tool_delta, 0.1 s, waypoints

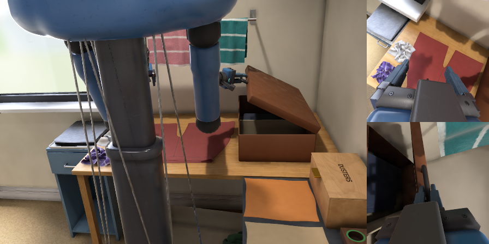R 270 427 1563, 86 16 49, 20 -98 -3, 16. L -231 410 1526, -11 80 59, 98 0 19, 94. Base. Camera 1516, -3 38 92, 100 8 0

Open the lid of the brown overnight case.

R497508502501500501498 L500500500500499500500 B500500500
